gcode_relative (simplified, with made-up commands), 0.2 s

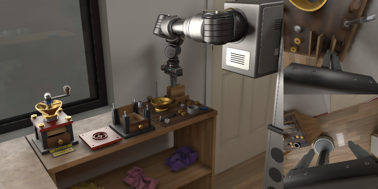R 454 -282 368, 0 0 -100, 0 -100 0, 110. L 605 70 81, 0 0 -100, 100 2 0, 6. Base. Camera -781 1090 674, 81 -47 -35, -52 -85 -5

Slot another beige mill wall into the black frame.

T2 G91 G1 X0.0 Y0.0 Z0.0 A0.0 B0.0 C0.0 S0.0
